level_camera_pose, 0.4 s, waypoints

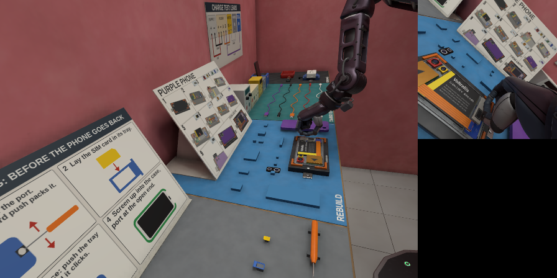R 279 364 665, -2 100 0, -92 -2 40, 0, tips 14 35 90, 16 42 91, 5 38 53, -8 36 47, -19 35 43. Base. Camera 1201, -5 45 89, 99 12 0
R570591416498600500408498540000t500500500i500500500m500500500r500500500l500500500 B500500500

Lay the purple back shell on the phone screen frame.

R570589416498600500408498540000t504520485i504483485
